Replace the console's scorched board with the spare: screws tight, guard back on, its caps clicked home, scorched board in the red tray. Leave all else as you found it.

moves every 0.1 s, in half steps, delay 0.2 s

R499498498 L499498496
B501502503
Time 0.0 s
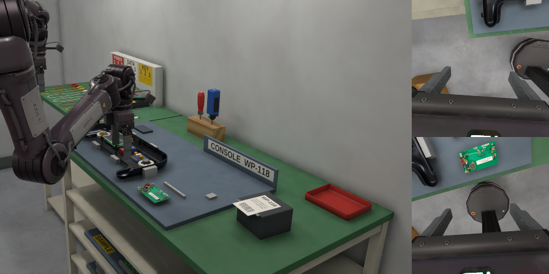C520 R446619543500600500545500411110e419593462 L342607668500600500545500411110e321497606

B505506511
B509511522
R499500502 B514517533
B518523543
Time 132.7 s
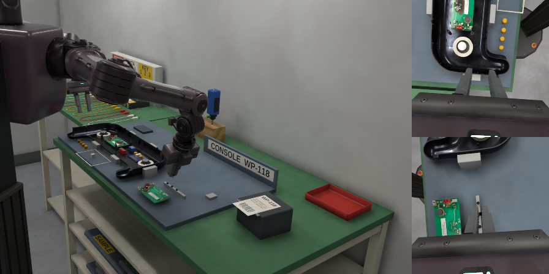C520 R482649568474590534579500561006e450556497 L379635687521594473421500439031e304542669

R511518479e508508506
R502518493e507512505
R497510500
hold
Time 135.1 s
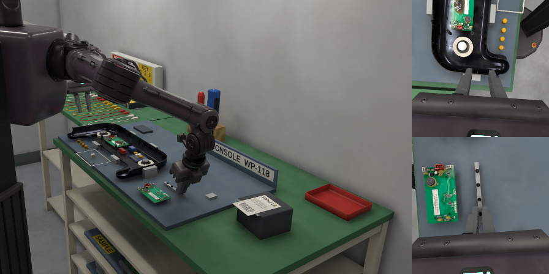C520 R489657558474591534579500561006e452556499 L379635687521594473421500439031e304542668

R499502499500500500510
R499502499500500500507
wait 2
R497494500
R496486498
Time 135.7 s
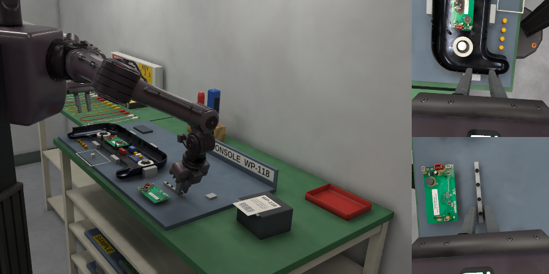C520 R489658558474591534579500561016e452557499 L379635687521594473421500439031e304542668

R496478498
R497470497
R499474499
hold
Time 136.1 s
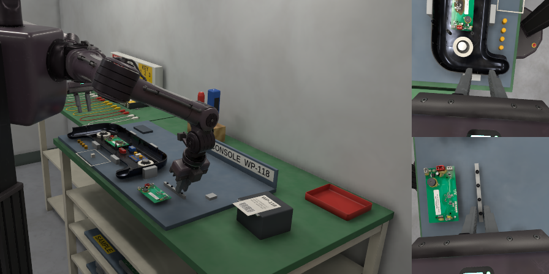C520 R489655558474591534579500561013e451556498 L379635687521594473421500439031e304542668

R497496500
hold
hold
R490494509500500500540
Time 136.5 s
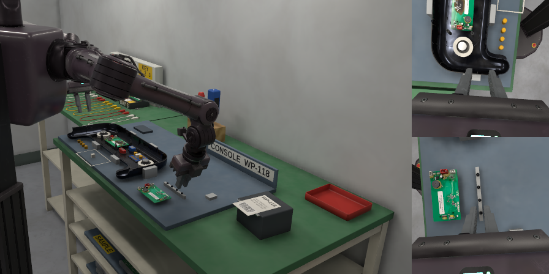C520 R489652558474591534579500561013e451554498 L379635687521594473421500439031e304542668

R479488525500500500540e497512500
R461486552500500500540
R444484578500500500540
R432480595500500500540
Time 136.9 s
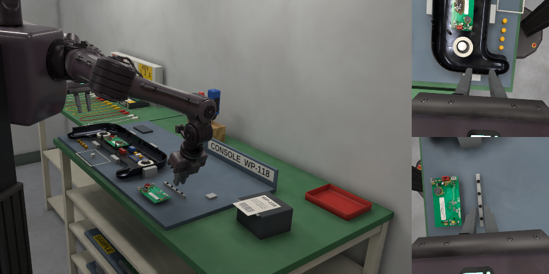C520 R486651562474591534579500561014e450555497 L379635687521594473421500439031e304542668

R427480604500500500534e528528513
R426482606
R426484603
R424490604
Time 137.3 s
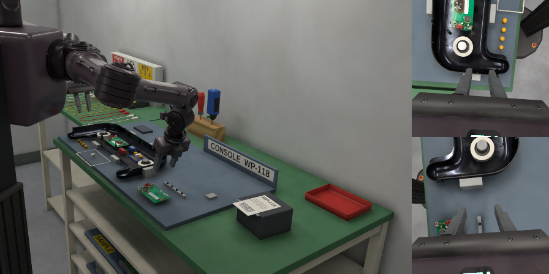C520 R471647584474591533579500561053e453559499 L379636688521594473421500439031e304543668

R424496604e580520570
R424496604e585518587
R426496606
R424498604
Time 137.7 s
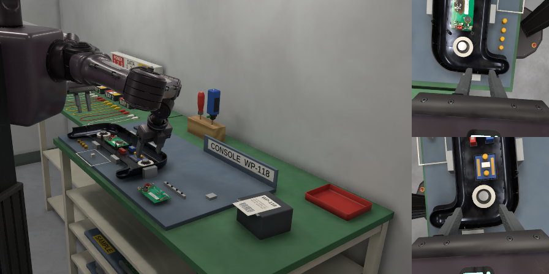C520 R455645608474591533579500561070e467564510 L379635687521594473421500439031e304542668

R423498605
R423498605
R424498604
R424498604e509476673
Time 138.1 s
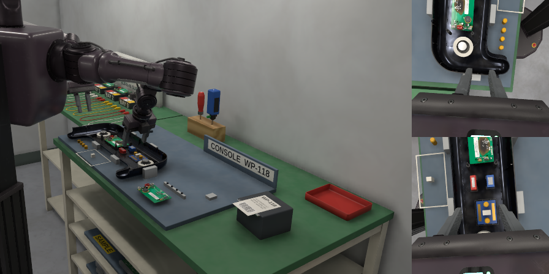C520 R438645632474591533579500561070e486562539 L379635688521594473421500439031e303542668

R424498604e490474664
R429498600e472484650
R435504589
R455522560
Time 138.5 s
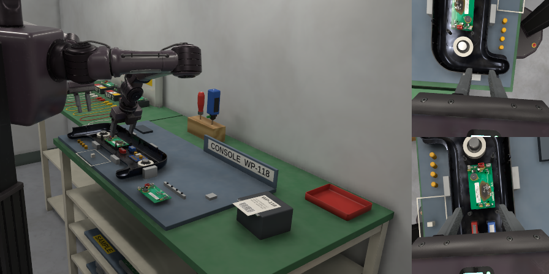C520 R422645655474591533579500561070e489557577 L379635688521594473421500439031e303542668

R474540531
R490546509
R499542499
R500532497
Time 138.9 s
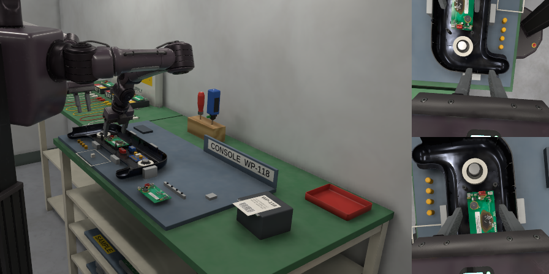C520 R413652667474591533579501561070e482558596 L379635688521594473421500439031e303542668

R500522497
R499510499
hold
hold
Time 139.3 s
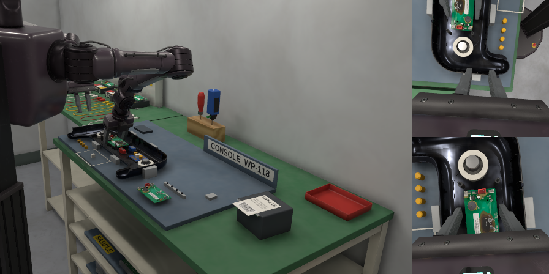C520 R414659667474591533579500561070e481562598 L379635688521594473421500439031e303542668

hold
R500498497501500499486
hold
hold
hold
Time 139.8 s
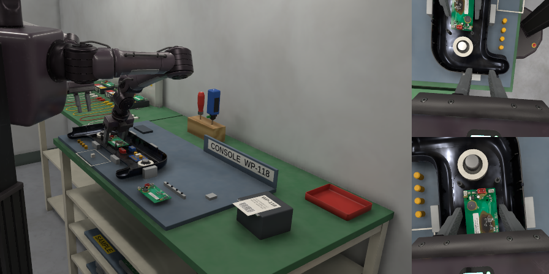C520 R414659667474590534579500561070e482562598 L379635688521594473421500439031e303543668

hold
hold
hold
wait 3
R499488499
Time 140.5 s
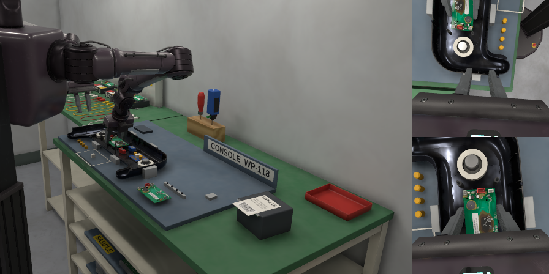C520 R414659667474590534579500561060e482562598 L379635688521594473421500439031e303543668

R499476499
R497458500e501476501
R499444499
R504430496500502500500
